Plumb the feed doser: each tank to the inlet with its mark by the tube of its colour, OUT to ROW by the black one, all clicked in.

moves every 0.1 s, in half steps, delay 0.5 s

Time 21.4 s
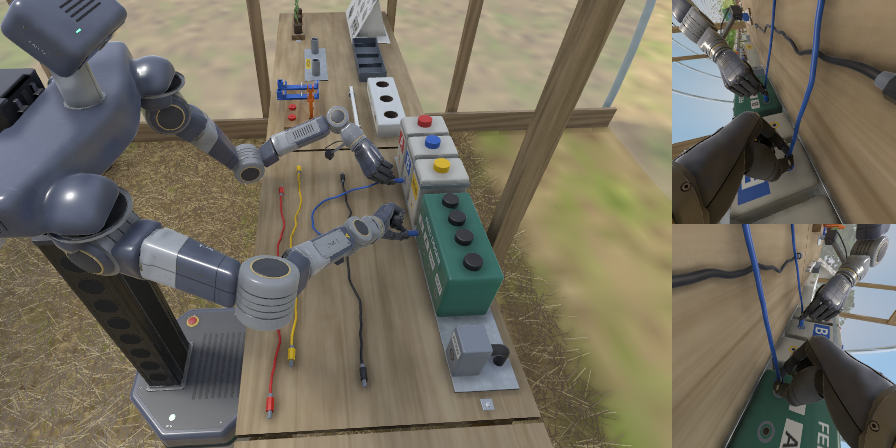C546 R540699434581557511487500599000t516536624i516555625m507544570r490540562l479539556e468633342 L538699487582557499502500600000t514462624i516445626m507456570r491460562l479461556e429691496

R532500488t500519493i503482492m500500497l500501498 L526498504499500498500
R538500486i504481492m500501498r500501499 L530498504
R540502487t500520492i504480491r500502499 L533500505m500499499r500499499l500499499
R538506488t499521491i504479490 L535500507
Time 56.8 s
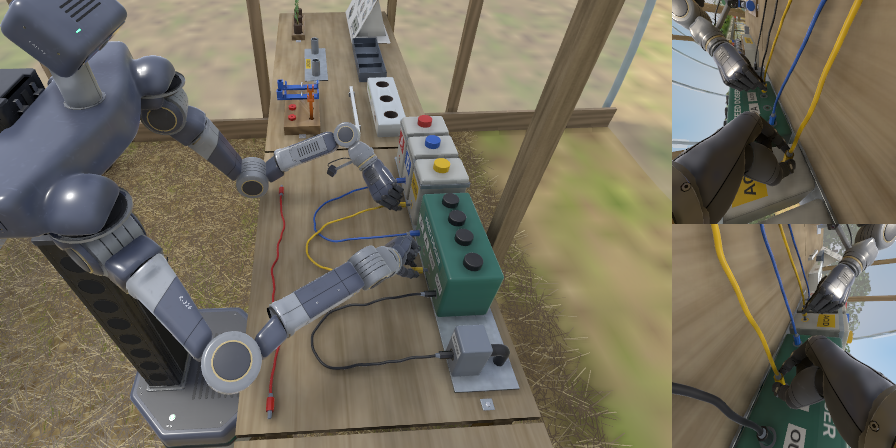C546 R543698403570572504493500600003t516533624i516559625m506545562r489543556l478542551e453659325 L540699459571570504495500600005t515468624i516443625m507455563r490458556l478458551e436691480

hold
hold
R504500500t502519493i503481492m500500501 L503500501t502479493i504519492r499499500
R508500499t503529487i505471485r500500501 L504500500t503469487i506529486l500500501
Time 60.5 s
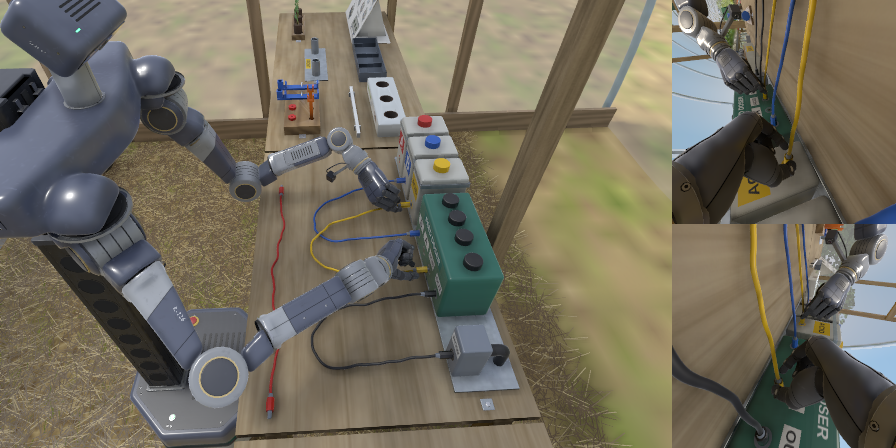C546 R542699403581557510488500599009t516530625i515564625m507543574r490540566l479539559e446667324 L539699460582557499501499600009t515471624i515436626m506457572r490459565l478460559e430695480

Ri500495500 L498500501t500495498i501505498l501500499
Rt501511497i501492497m500500499r500500499l500500499 Lt500493497i501508496m500500498r500500498l501499498
Rt502521493i503484493m500500497r500500497l501500497 Lt500487496i502514495m500500497
Rt502526490i504478489 Lt500486497i502514496m500500497r500500497l501500497
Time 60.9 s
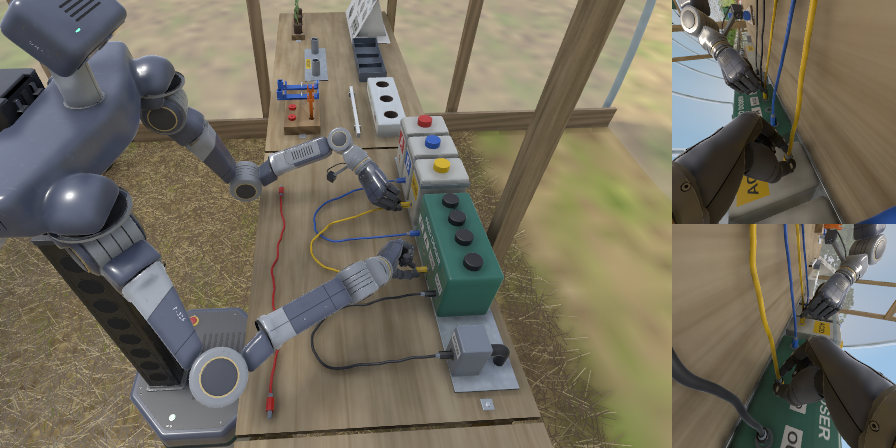C546 R542699403581557510488500599002t515534625i516559626m507543574r490540566l479539560e446668324 L539699460582558499501500600003t516467625i516442626m507456574r490460566l478461560e430695480

Rt502525490i504477489m500500497r500500497l501501497 Lt500485496i502515496m500500497r500500497l500500497
Rt502525489i504476488m500500497r500500497l501501497 L501498502t501484495i503516495m500500497
R501498502t501518493i502483492m500500497 L503498501t501483495i503517494m500500497r500500497l500500498
R504498500t501520492i502480491m500500497r500500497l500500498 L508496503t501482494i503518493m500500497r500499498l501499498
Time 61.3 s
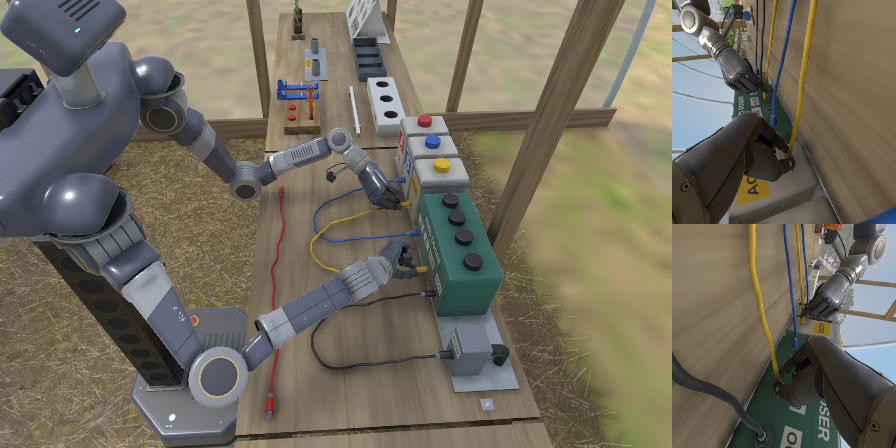C546 R542699403581557510488500599000t515536624i516555626m507543574r490540566l478539559e446668324 L539699460582558499501500600000t516465624i516444626m507456573r490460565l479461559e430695480

R510496498t502522491i504478490m500500497r500500497l500500498 L511496504t501480493i503519492r500499498
R514498498t502525489i504476488m500500497l500500498 L516496506t501479493i504520492l500499499
R520498496m500500497r500501497l500501498 L522496506t501478492i504521491m500500499r500499499
R526498495m500500497 L525496507t501477492i504522491r500499499l500500499
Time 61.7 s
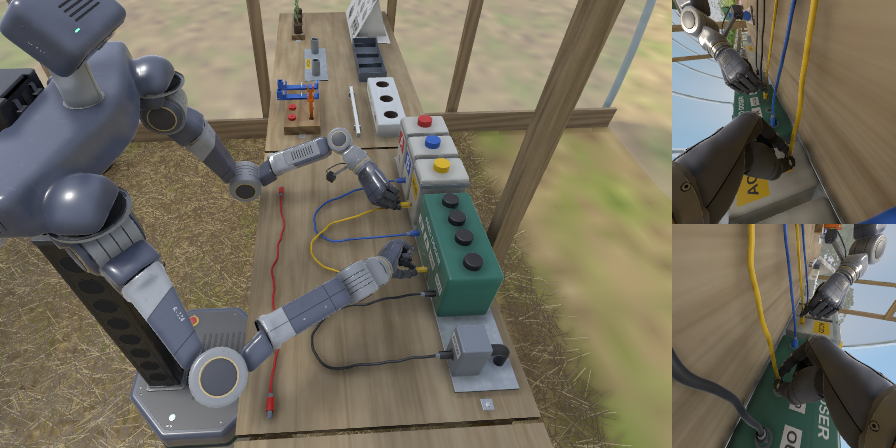C546 R542699403581557510488500599000t516538624i517556625m507544570r490540562l479540555e446668324 L539699460582558499501500600000t516464625i516445627m507456569r490460562l478461556e430695480

R530500494 L530498509t500476491i504523490r500499499
R534500492 L533500510t500475490i504524489m500500499r500499499
R536502493t499521491i504480491m500501499r499501499l500501499 L532502508t500475490i504526489r500499499l500499499
R539502490t498515494i503485494r499502500l500501500 L531502511t500474489i504527488m500499498r500499499
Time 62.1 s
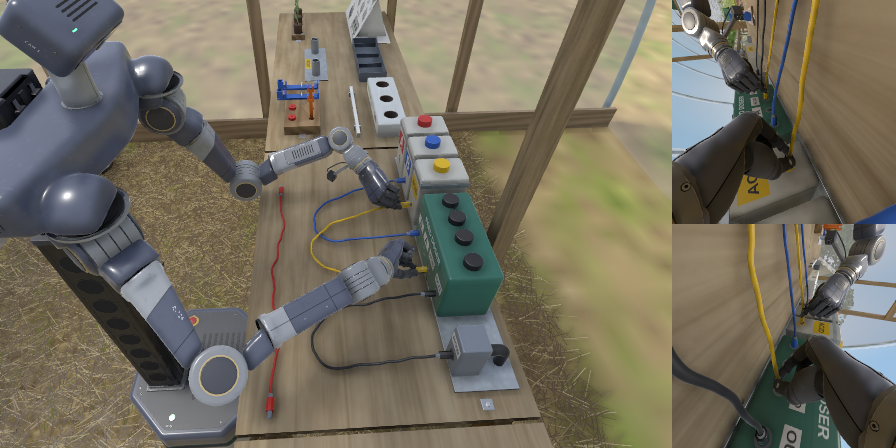C546 R543699403581558511487500599000t517538624i516555625m507544566r490540559l479540553e447668325 L539699460581558498502500600000t517464625i516445626m507456567r490459559l479459554e431694480

R541502489t497510497i502491497m500501501r500501501l500500501 L533502512t500473489i504529487r500499499l500499499
Rt496506498i501494498m500500503r500500503l501499503 Lt500472488i505530486r500500499
Rm500499504r500499503l501499503
R532508493 L528504510
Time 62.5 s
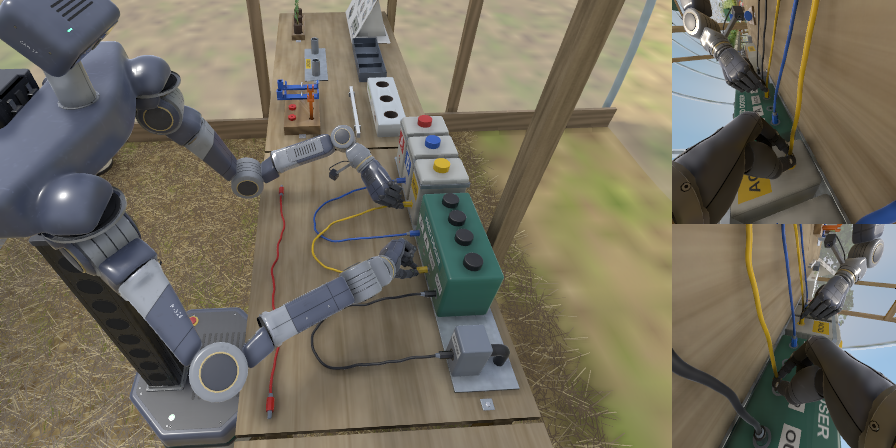C546 R543698403580558512486499599000t520539624i516555625m507544564r490541557l479541552e448668326 L541698460581558498502500600000t518463625i518445627m507456566r490458558l478460553e433692481

R516508497m500499503r500499502l500499502 L518504507m500500499r500499499l500500499
R506508499 L509504505
R496508502r500500502e491500489 L501504502
R493506503m500500501r500500501e493498490 L496504502
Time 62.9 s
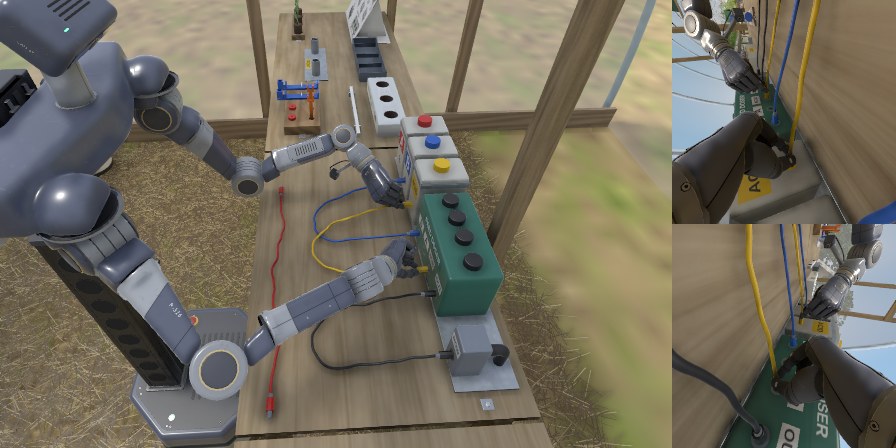C546 R545697402581558512486499599000t520538624i517556625m507544565r490542559l479541553e449667327 L541698460581559497503500600000t518462625i517444627m507455564r490457557l478458552e434692481

R491506504500500500500e496500495 L494504501
L494502501
R493502503t499509497i501491497
Rt500510497i502490497m500500499r500500499
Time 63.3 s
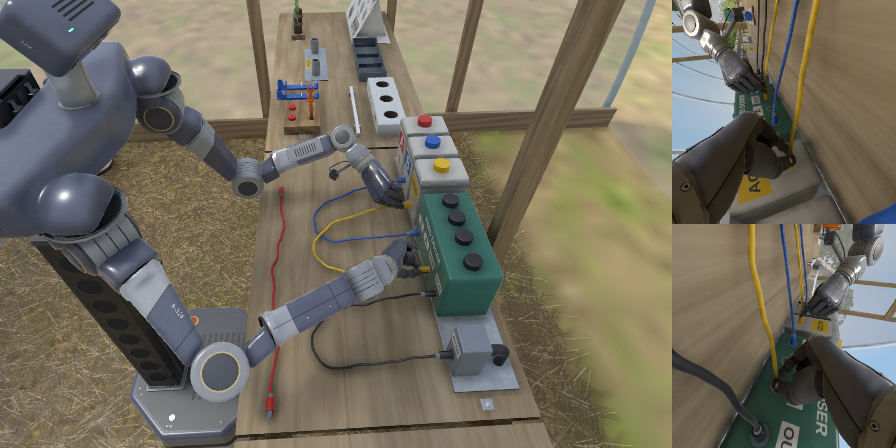C546 R544698403581557511487499599000t518538624i516556625m507543569r490541561l478540555e447668325 L541698460582558498502500600000t518462625i517444627m507455563r490457556l478458551e432693480

Rt500511496i502489496
Rt500513496i502488496l501501499
Rt500510497i502491497 L494500501t502476490i505527488m500500501r499501500
R490500502t499500499i500501499m499500502r500500502l500500501 L492498501500502500500t501491495i502510495m500501505r499501502l501501503
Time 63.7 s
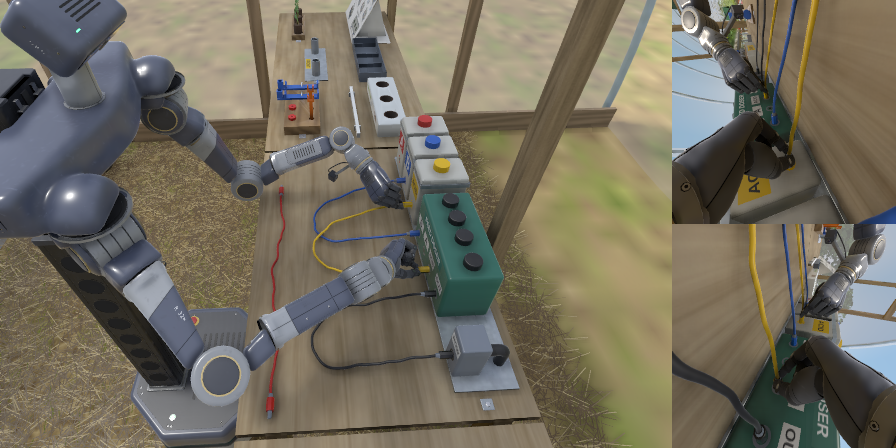C546 R544698403582557510488499599000t516537624i516556625m507543569r490541562l478540556e447667324 L540699460582557499501500600000t516462625i516445627m507455563r490457556l478458551e431694480

R487496501t499488500i499512500m499499503r500500503l500499504 L489494500t500510499i500491499m500502508r500501505l501502507
R486490502t500484500i499516500m500499504r500501503 L487488499t500516499i499482499m500500506r500502506l501502505
R481478497500502500500t500485501i499515501m500500502r500500502 L478478501500498500500t500517500i499482499m500500503r500501504
R477470492502506499500t500492500i499507500m500500502r500500502l500500502 L475470502500494500500t499510501i499489500m500500502l500500502
